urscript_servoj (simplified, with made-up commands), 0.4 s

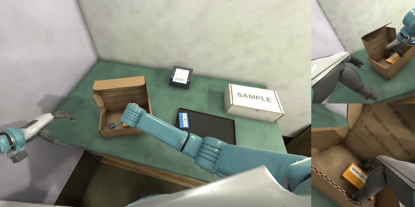R joints 29 -1 -48 79 -12 -76 56, 493 -11 17, 1 0 -100, 99 -11 1, 94, tips 15 -9 124, 21 100 125, 4 101 125. L joints 2 35 0 115 61 -60 -2, 435 236 135, 8 -42 -91, -92 31 -22, 90, tips 15 6 124, 21 -100 126, 4 -99 126. Torso joints 405. Base. Head -15 52. Camera 111 -19 615, 60 -16 -79, -26 -97 0
right: servoj([0.5138, -0.0130, -0.8396, 1.3859, -0.2072, -1.3186, 0.9779])
right: rq_move(5)
right: set_thumb([0.015, -0.009, 0.124])
right: set_index([0.021, 0.100, 0.125])
right: set_middle([0.004, 0.101, 0.125])
left: servoj([0.0266, 0.6064, 0.0073, 2.0025, 1.0669, -1.0444, -0.0391])
left: rq_move(15)
left: set_thumb([0.015, 0.006, 0.124])
left: set_index([0.021, -0.100, 0.126])
left: set_middle([0.004, -0.099, 0.126])
set_torso([0.405])
set_base([0.000, 0.000, 0.0000])
set_head([-0.2603, 0.9067])

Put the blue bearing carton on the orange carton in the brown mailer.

right: servoj([0.5164, -0.0119, -0.8360, 1.4076, -0.2031, -1.3396, 0.9691])
right: rq_move(7)
right: set_thumb([0.015, -0.007, 0.124])
left: set_thumb([0.015, 0.006, 0.125])
left: set_index([0.021, -0.099, 0.126])
set_base([0.000, 0.000, 0.0003])
